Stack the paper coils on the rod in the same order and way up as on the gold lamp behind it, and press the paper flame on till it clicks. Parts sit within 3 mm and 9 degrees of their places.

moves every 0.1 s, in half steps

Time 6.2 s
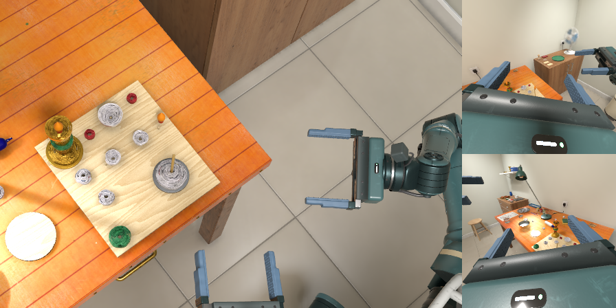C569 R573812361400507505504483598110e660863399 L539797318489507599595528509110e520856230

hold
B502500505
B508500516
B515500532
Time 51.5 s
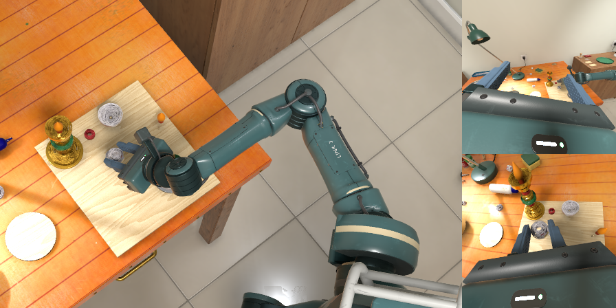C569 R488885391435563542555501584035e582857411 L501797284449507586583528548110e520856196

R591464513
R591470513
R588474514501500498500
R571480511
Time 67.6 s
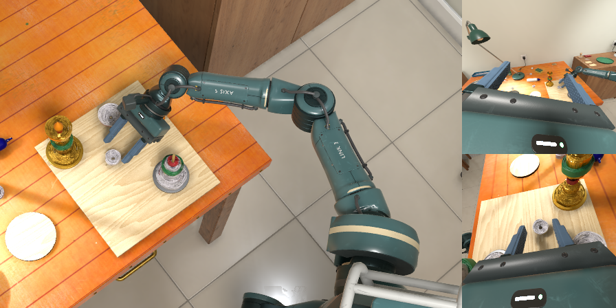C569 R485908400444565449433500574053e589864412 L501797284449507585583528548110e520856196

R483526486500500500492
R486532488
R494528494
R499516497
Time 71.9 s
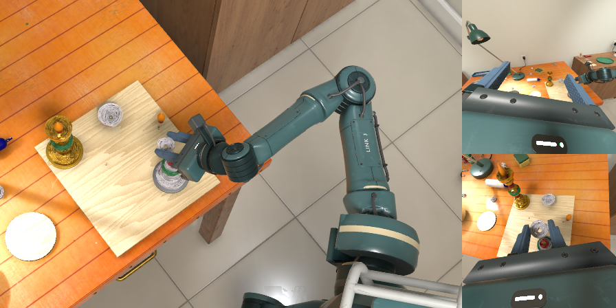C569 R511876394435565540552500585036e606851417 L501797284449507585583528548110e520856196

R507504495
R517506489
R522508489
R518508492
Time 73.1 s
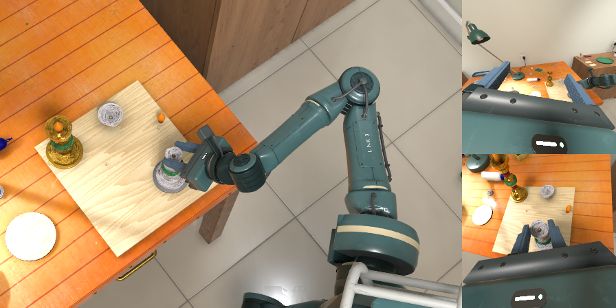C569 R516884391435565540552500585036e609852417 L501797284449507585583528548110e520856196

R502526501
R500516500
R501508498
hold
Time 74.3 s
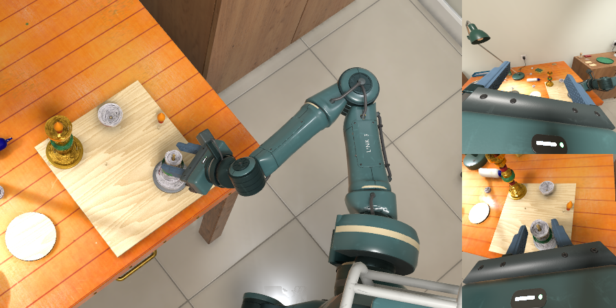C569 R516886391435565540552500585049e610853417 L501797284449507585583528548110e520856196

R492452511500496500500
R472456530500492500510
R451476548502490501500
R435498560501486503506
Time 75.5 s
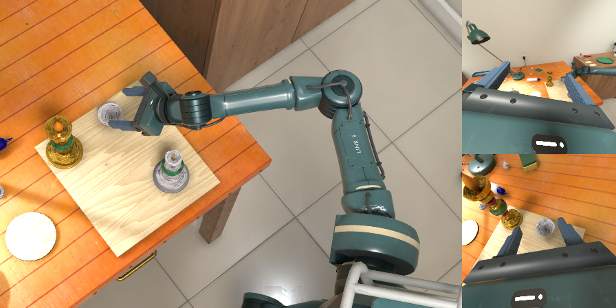C569 R485896421426563525532500595073e600856416 L501797284449507585583528548110e520856196

R486568513
R492550507e486510497
R496524503e494500499
hold
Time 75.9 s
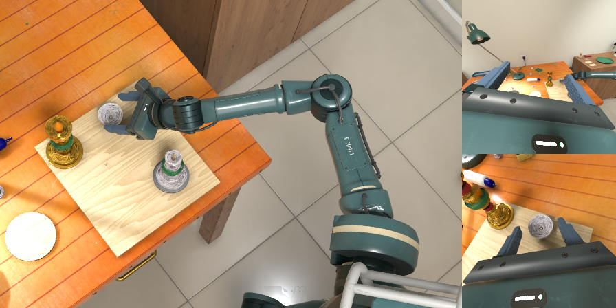C569 R483907423426562525532500595073e597858415 L501798284449507585583528548110e520856196

hold
hold
hold
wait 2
R489512503
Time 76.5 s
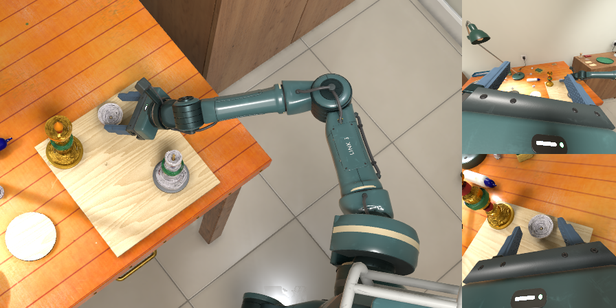C569 R483907423426562525532500595073e597858415 L501797284449507586583528548110e520856196

R480524507500500500492
R481530506
R491524504
R497514501
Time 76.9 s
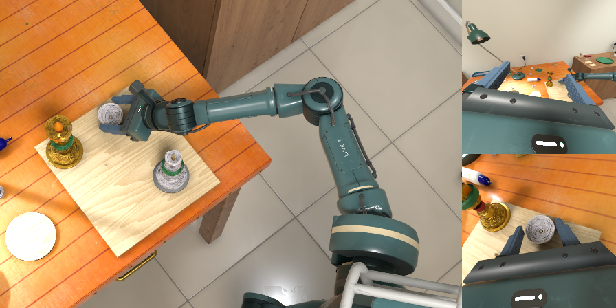C569 R480912424426563525532500595065e594860414 L501797284449507585583528548110e520856196

hold
hold
R500500500500500500488
hold
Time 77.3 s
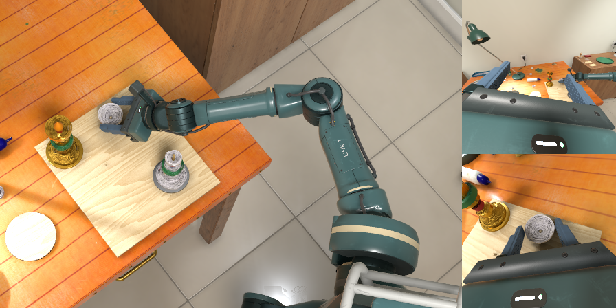C569 R480913424426562525532500595058e593861414 L501797284449507585583528548110e520856196

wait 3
R500500500500500500495
hold
hold
R500474500
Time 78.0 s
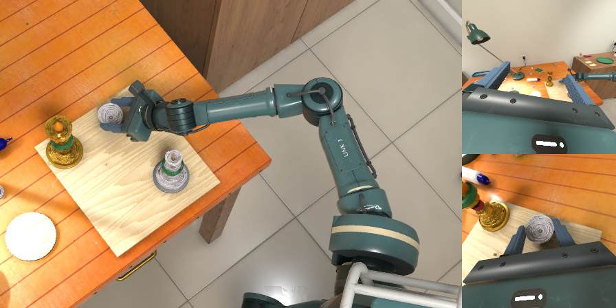C569 R480912424426563525532500595055e593861414 L501797284449507585583528548110e520856196

R505448496
R524430477500504500500
R543424459500506500500
R553420449500508500500
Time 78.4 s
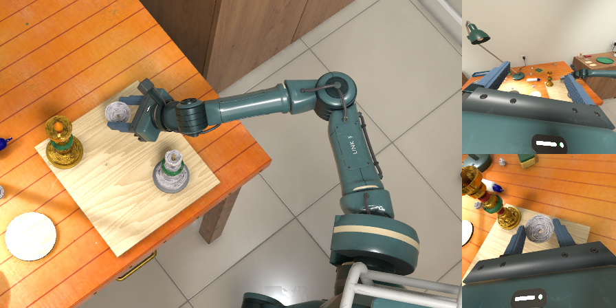C569 R486896418427562528535500594055e599857416 L501797284449507586583528548110e520856196

R556422444500508500500
R556428444501508498500
R558430443501510498500
R563438439500514500500
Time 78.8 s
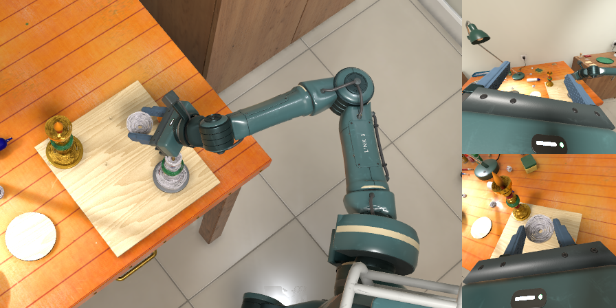C569 R499880405429562533542500591055e606853417 L501797284449507586583528548110e520856196

R564450437498518499500
R553466449498516499500e493488501
R536482463500512500500e490490501
R519494481500508500500e491496500
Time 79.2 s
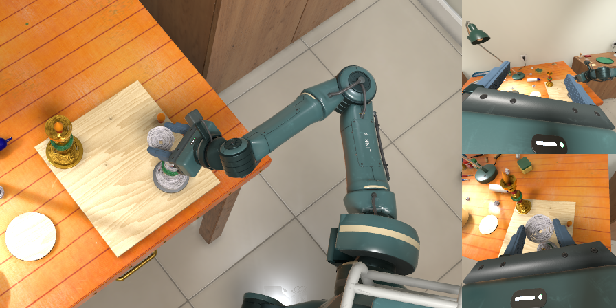C569 R509874395433562540551500586055e606851417 L501797284449507586583528548110e520856196

Re496500500
hold
hold
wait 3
R514502492
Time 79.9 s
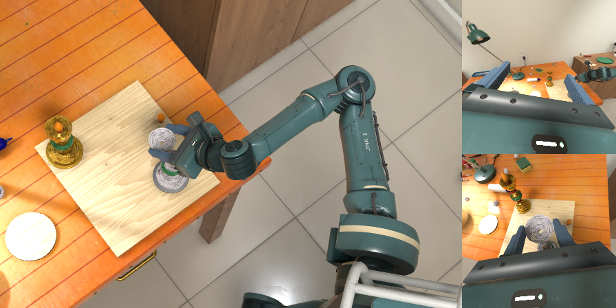C569 R510874395433562541552500585055e606851417 L501797284449507585583528548110e520856196

R526506482
R530508482
R526508485
R517508489
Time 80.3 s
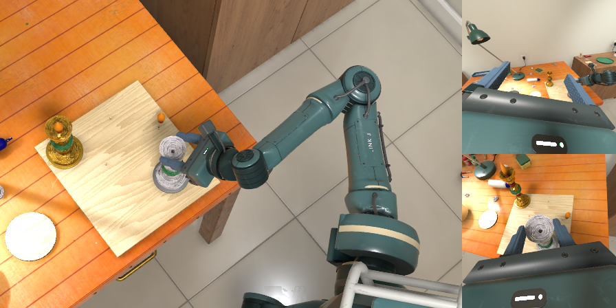C569 R516876391433562541552500585055e609851417 L501797284449507586583528548110e520856196

R507508495
R503510499
R500512500
R500524500
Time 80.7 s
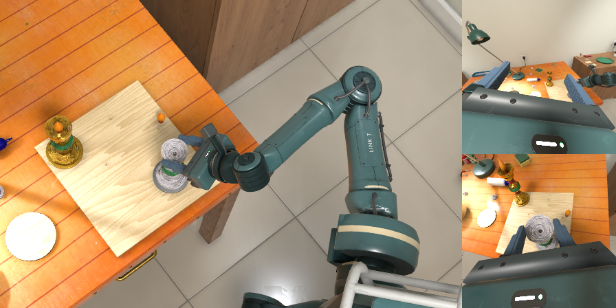C569 R516878391433562541552500585055e610851417 L501797284449507585583528548110e520856196

R500534500
R500528500
R500516500
hold
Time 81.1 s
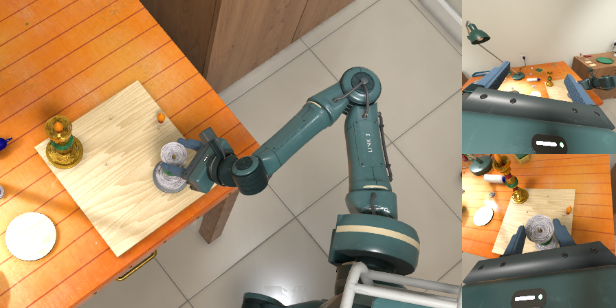C569 R516883391433562541552500585055e610852417 L501797284449507585583528548110e520856196

hold
hold
R500504500499500497514
hold
R500500500500500500500
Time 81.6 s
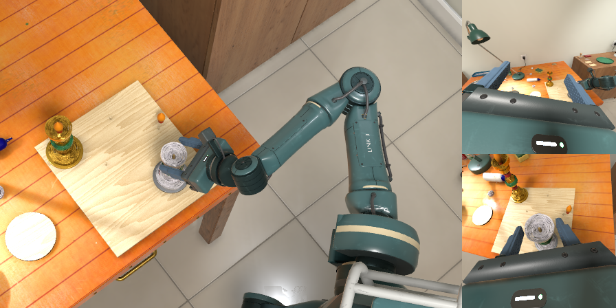C569 R516884391434563540552500585069e610852417 L501797284449507585583528548110e520856196

hold
hold
hold
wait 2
Re501514498
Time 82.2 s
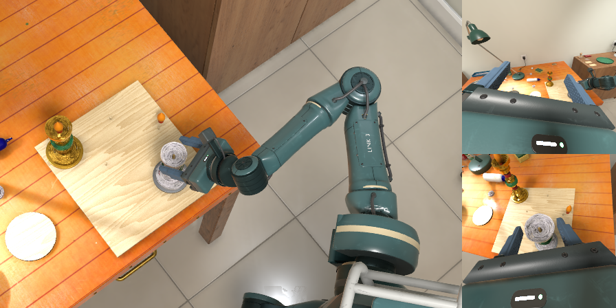C569 R516883391433563540552500585069e610852417 L501797284449507585583528548110e520856196

Re499522497
Re500522500
Re499522497
hold
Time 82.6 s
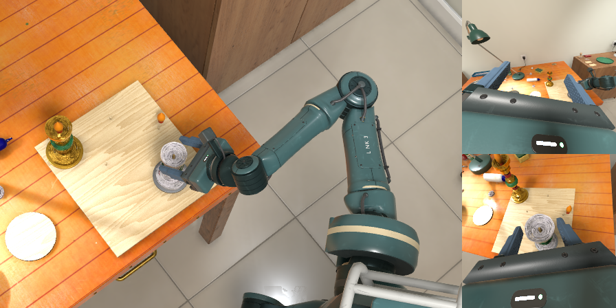C569 R516883391434563540552500585069e610857417 L501797284449507586583528548110e520856196

Re497522496
Re497530496
Re497530496
Re496530495
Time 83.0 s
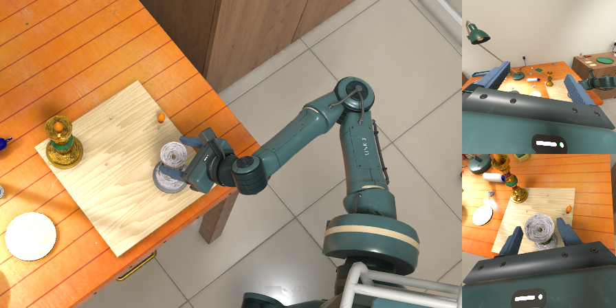C569 R516884391433563540552500585069e609862416 L501797284449507585583528548110e520856196

Re495538493
Re495538493
R500500500e494544490
Re491554484
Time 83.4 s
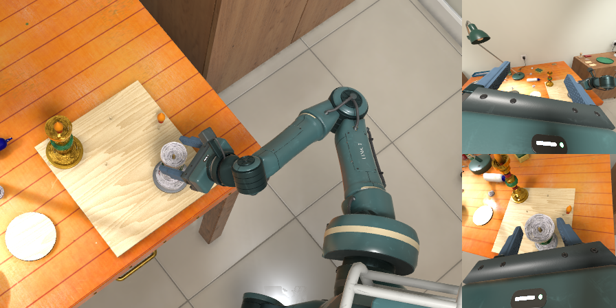C569 R516883391433563540552500586069e608871415 L501797284449507586583528548110e520856196

Re488558480
R499500502e488552480
Re493534487
hold
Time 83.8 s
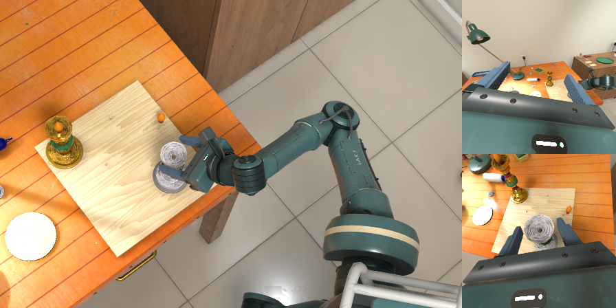C569 R516884391434563540552500585069e606881411 L501797284449507585583528548110e520856196

hold
R505478496
R511456497502500501494
R512450511500498500500
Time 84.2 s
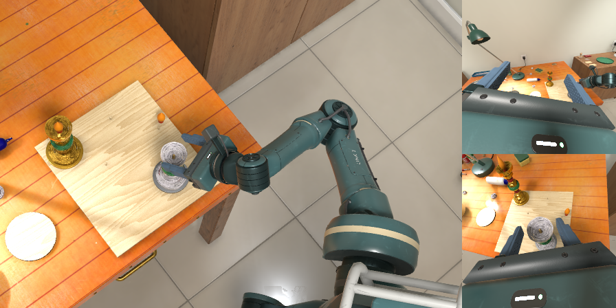C569 R518877391433563540552500586063e604880411 L501797284449507585583528548110e520856196

R512460532498496499486
R510484558499492497500
R506504574499490497484e578472511
R501518582497488496500e560514494
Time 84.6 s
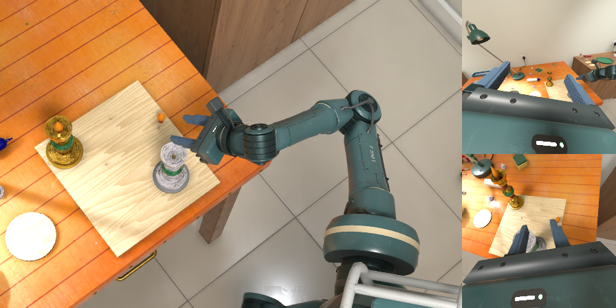C569 R519875404432564535546500589039e615873414 L501797284449507586583528548110e520856196

R498530588497486496491
R494548583499490497500
R487566570501494498500
R479582548
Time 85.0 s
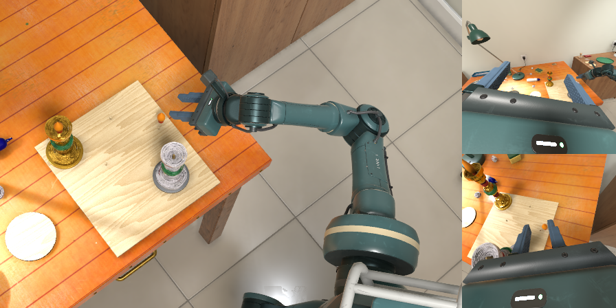C569 R517887420431566530540500592035e622882410 L501797284449507586583528548110e520856196

R472590526500500500500
R475582512
R482560504
R488534501
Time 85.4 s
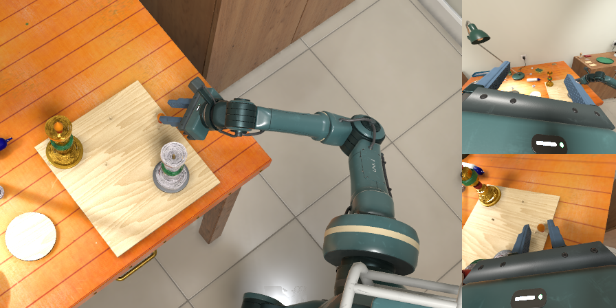C569 R513903423431566530540500592035e622889407 L501797284449507585583528548110e520856196

R496512500
hold
hold
hold
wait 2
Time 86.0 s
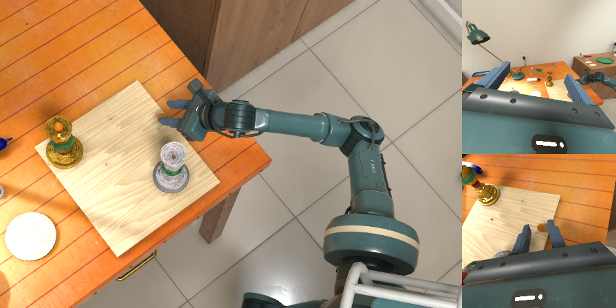C569 R512904423431566530540500592035e622890406 L501797284449507585583528548110e520856196

R491512504
R483524507500500500497
R483528507
R488526505500500500493
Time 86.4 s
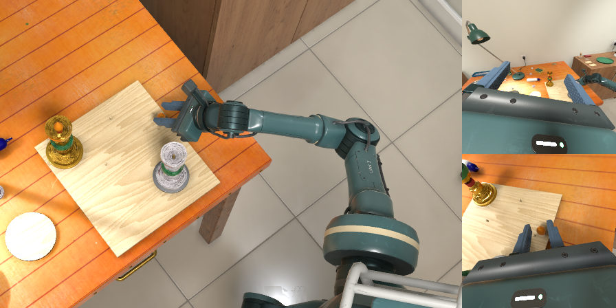C569 R509908424431566530540500592028e620891406 L501797284449507585583528548110e520856196

R494522503
R497520501
R500512500
hold
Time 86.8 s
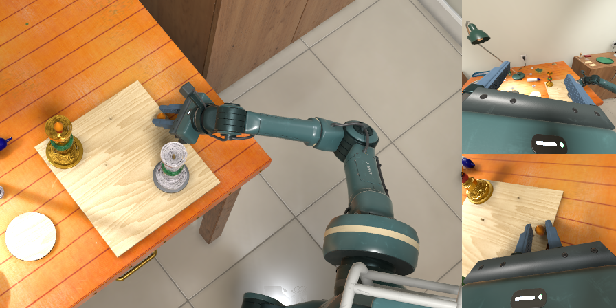C569 R509912425431566530540500592027e620893405 L501797284449507585583528548110e520856196

hold
R500500500500500500488
hold
hold
hold
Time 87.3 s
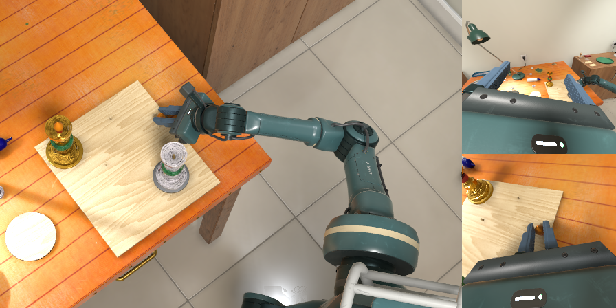C569 R509912425431566530540500592018e620893405 L501797284449507585583528548110e520856196

hold
R500500500500500500496
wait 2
R500478500
R502450501
R508424498
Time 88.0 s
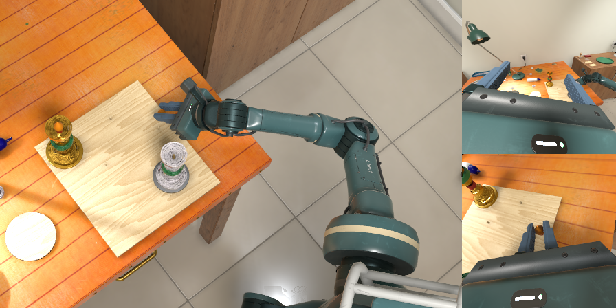C569 R509905425431566530540500592018e619891406 L501797284449507585583528548110e520856196

R514408496
R518398496
R520398493
R519404481
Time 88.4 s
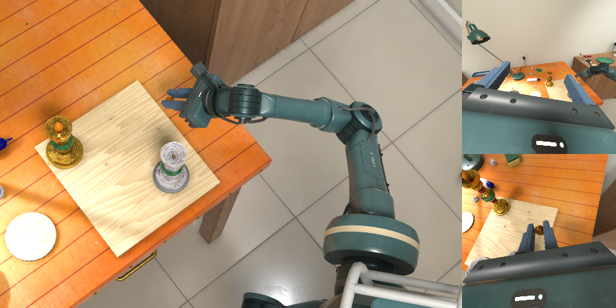C569 R513883423431566530540500592018e618881411 L501797284449507585583528548110e520856196

R517410464500498500500
R511436438
R503464415500498500500
R497492405500496500500
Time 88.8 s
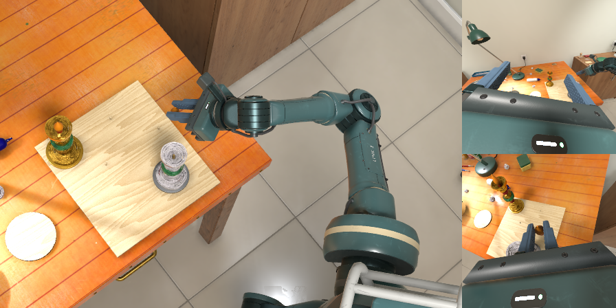C569 R515870408431566529539500592018e615872414 L501797284449507585583528548110e520856196

R494508406
R494514424
R495512447500498500500
R498508474
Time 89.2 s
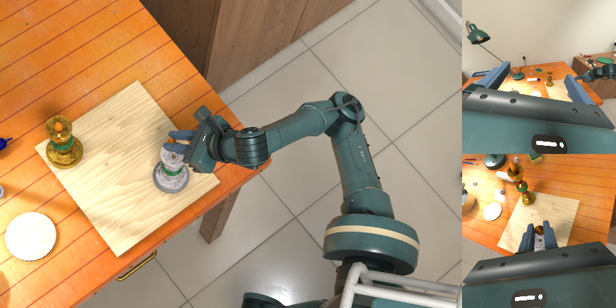C569 R514873393430566528537500593018e607875413 L501797284449507585583528548110e520856196

R499502493
hold
hold
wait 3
R502504496
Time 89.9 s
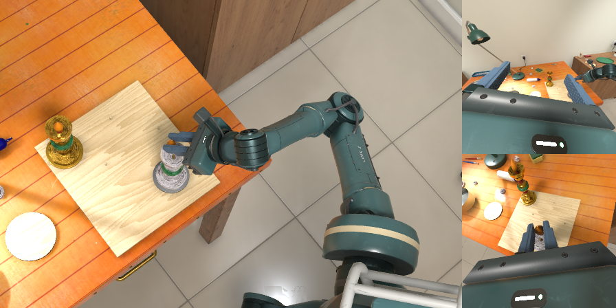C569 R514873393430566528537500593018e606875413 L501797284449507585583528548110e520856196

R507506492
R507508490
R507508490
R504508493
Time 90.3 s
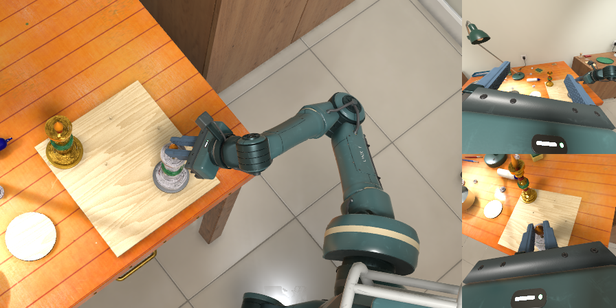C569 R515874391430566528537500593018e607875413 L501797284449507585583528548110e520856196

R502508496
R501510498
R500512500
R500512500
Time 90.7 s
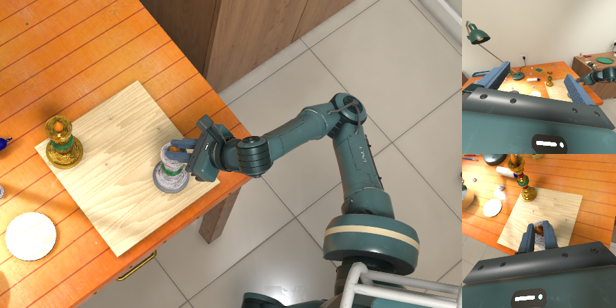C569 R515877391430566528537500593018e608876413 L501797284449507585583528548110e520856196

R502514501
hold
hold
R500500500
hold
